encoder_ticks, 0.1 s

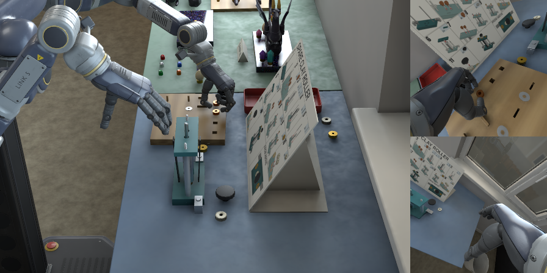R joints 93 93 -40 90 95 -102 1, 361 -471 387, 0 0 -100, 100 0 0, 96, tips 15 -12 123, 21 106 124, 4 106 125, -13 107 122, -28 104 102. L joints 55 74 -104 91 81 -38 12, 511 136 29, -12 -22 -97, -87 49 0, 16, tips 17 -25 107, 17 -68 108, 6 -44 74, -10 -40 66, -21 -39 60. Torso joints 545. Base. Camera 531 -1569 1100, -3 83 -56, 100 1 -3
3110,3110,1589,3077,3129,882,2058,96,15,-12,123,21,106,124,4,106,125,-13,107,122,-28,104,102,2670,2889,866,3087,2968,1618,2179,16,17,-25,107,17,-68,108,6,-44,74,-10,-40,66,-21,-39,60,545,0,0,2048

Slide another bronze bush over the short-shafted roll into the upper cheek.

3111,3110,1589,3077,3129,882,2058,96,15,-12,123,21,106,124,4,106,125,-13,107,122,-28,104,102,2669,2874,857,3076,2959,1628,2171,9,17,-30,107,17,-63,108,6,-44,74,-10,-40,67,-21,-39,60,545,0,0,2048
